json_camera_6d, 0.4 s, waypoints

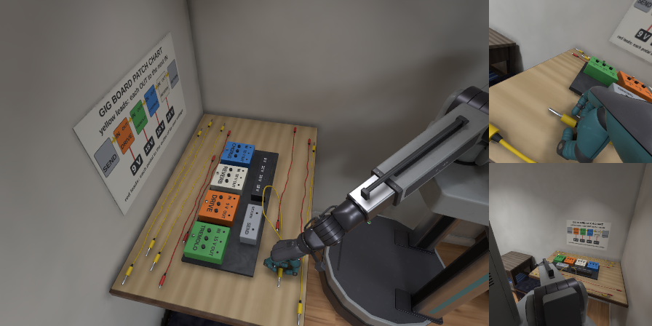R 116 350 897, -3 84 54, -98 -13 14, 10, tips 17 27 104, 17 69 105, 6 36 87, -9 32 78, -18 32 70. Base. Camera 902, -1 -69 -72
{"arm": {"position": [0.116, 0.350, 0.897], "rotation": [-0.189, 0.524, -0.831, -0.981, -0.130, 0.141], "gripper": 0.010, "thumb": [0.017, 0.027, 0.104], "index": [0.017, 0.069, 0.105], "middle": [0.006, 0.036, 0.087], "ring": [-0.009, 0.032, 0.078], "little": [-0.018, 0.032, 0.070]}, "base": [0.000, 0.000, 0.000]}

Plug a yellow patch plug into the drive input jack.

{"arm": {"position": [0.116, 0.352, 0.900], "rotation": [-0.191, 0.524, -0.830, -0.981, -0.131, 0.143], "gripper": 0.006, "thumb": [0.017, 0.031, 0.104], "index": [0.017, 0.066, 0.105], "middle": [0.007, 0.036, 0.087], "ring": [-0.008, 0.031, 0.078], "little": [-0.018, 0.032, 0.070]}, "base": [0.000, 0.000, 0.000]}
